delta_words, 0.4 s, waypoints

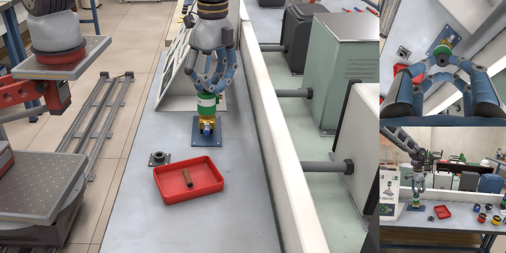R 41 334 678, 1 100 -1, 79 0 61, 21, tips 19 -19 146, 18 18 146, -18 5 141, -18 -5 141. Base. Camera 463, -1 54 84, 100 2 0

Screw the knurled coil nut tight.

R left 17 near 3 tipaway 1 cw 53 close 15t500521491i500471486m500486492r500515492 B500500500
